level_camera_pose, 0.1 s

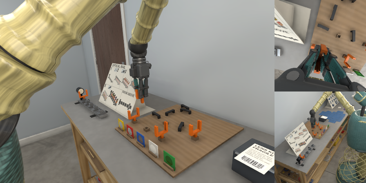R 1 257 789, 0 100 -1, 56 -1 -83, 13. Base. Camera 1284, -2 30 95, 100 8 0
R500564447500600499556499417013 B500500500

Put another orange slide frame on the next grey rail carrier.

R487565452499600499557500418000
